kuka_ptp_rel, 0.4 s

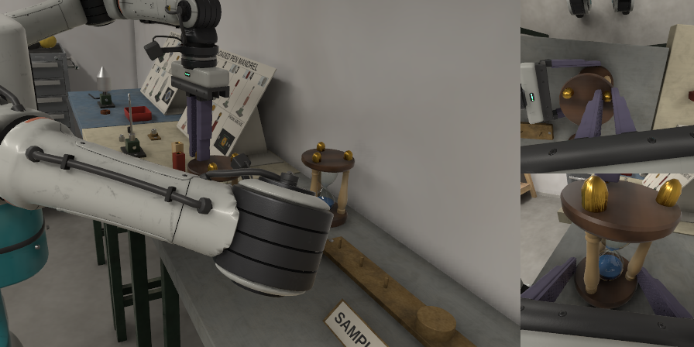R joints 77 49 -104 102 142 -27 102, 449 -19 20, 7 86 -50, 100 -9 -1, 109. L joints 109 15 -96 91 -72 89 -100, 433 17 155, 0 0 -100, -9 100 0, 17. Torso joints 373. Base. Camera 65 -721 453, 53 76 -38, 83 -56 4

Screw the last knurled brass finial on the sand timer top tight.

R: PTP_REL {A1 0.24, A2 0.23, A3 -0.15, A4 0.38, A5 -0.17, A6 0.25, A7 0.17}
R: GRIP(100.0)
L: PTP_REL {A1 -2.23, A2 0.17, A3 3.00, A4 0.15, A5 -2.35, A6 2.20, A7 -43.30}
L: GRIP(31.9)
SET_torso({t1 -1.2})
